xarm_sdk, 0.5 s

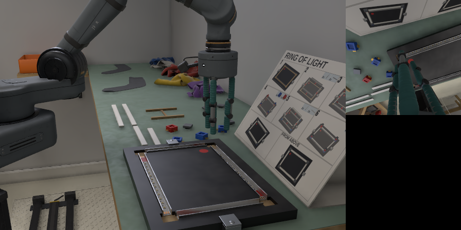R 382 -424 81, -1 -2 -100, -36 -93 2, 44. Base. Camera -425 -749 381, 83 47 -30, 50 -87 0
arm.set_servo_cartesian([382.3, -423.6, 81.2, 178.6, 0.2, -21.0])
arm.set_gripper_position(290)
base.move(0.0, 0.0, 0.0)

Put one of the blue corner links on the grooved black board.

arm.set_servo_cartesian([462.2, -353.5, 62.1, 180.0, -0.4, -24.6])
base.move(0.0, -0.1, 0.0)
